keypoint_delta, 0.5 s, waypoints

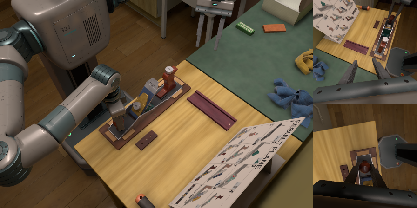R -166 896 517, 0 100 0, -44 0 90, 41. L 174 766 779, -14 86 -48, -96 0 27, 58. Base. Camera 959, -2 83 55, 100 3 0

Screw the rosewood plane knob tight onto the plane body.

R500500501463501536537501463 L500500500 B500500500
